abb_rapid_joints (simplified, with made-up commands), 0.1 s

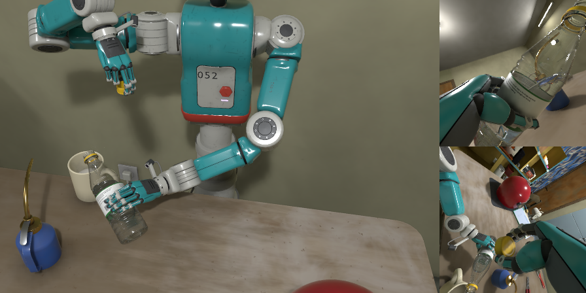R joints 106 77 -58 130 -74 86 -157, 266 -168 314, 0 0 -100, 82 58 0, 27, tips 10 11 82, 15 48 83, 4 48 83, -6 28 40, -14 26 36. L joints 52 -3 -96 64 99 36 -24, 358 -194 85, 39 -78 -48, -55 22 -80, 54, tips 12 3 82, 14 -61 84, 2 -60 83, -9 -60 81, -19 -60 72. Torso joints 355. Camera 946 29 739, -77 -2 -64, -4 100 3
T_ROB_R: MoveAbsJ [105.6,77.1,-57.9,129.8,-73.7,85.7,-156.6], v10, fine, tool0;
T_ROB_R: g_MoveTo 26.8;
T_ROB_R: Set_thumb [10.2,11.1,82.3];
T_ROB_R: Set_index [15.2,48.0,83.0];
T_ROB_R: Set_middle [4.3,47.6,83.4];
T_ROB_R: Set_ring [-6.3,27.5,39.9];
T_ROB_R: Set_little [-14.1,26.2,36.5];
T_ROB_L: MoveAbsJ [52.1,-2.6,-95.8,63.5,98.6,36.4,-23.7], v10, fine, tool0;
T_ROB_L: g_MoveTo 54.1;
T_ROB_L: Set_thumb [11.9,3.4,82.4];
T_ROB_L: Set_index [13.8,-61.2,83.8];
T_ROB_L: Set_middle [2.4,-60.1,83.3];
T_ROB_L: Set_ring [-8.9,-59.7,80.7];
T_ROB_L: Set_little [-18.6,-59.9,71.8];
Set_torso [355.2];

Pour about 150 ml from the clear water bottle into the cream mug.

T_ROB_R: g_MoveTo 12.2;
T_ROB_R: Set_thumb [10.6,18.2,81.2];
T_ROB_R: Set_index [15.0,44.6,82.6];
T_ROB_R: Set_middle [4.3,44.4,82.7];
T_ROB_R: Set_ring [-6.4,27.2,40.3];
T_ROB_R: Set_little [-13.9,26.2,36.5];
T_ROB_L: MoveAbsJ [51.3,-3.1,-95.5,62.1,97.5,36.6,-17.4], v60, fine, tool0;
T_ROB_L: g_MoveTo 39.5;
T_ROB_L: Set_thumb [11.3,-32.1,80.8];
T_ROB_L: Set_index [13.8,-46.1,84.2];
T_ROB_L: Set_middle [3.1,-48.9,81.5];
T_ROB_L: Set_ring [-8.6,-54.9,80.6];
T_ROB_L: Set_little [-17.9,-57.9,72.4];
